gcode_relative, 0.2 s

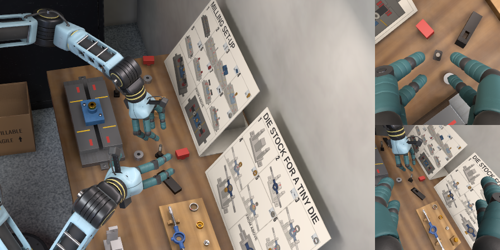R 465 -248 1198, 63 66 -40, 77 -50 39, 112, tips 19 -66 131, 19 66 131, -19 66 131, -19 -66 131. L 570 22 971, 33 -27 -90, -62 -79 0, 32, tips 19 24 131, 19 -24 131, -19 -24 131, -19 24 131. Base. Camera 224 -1083 2387, 24 60 -76, 96 -28 8

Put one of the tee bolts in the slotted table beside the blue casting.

T1 G91 G1 X-0.1 Y-0.4 Z-0.1
T2 G91 G1 X6.5 Y-5.2 Z-10.5 A0.0 B0.0 C0.0 S32.4
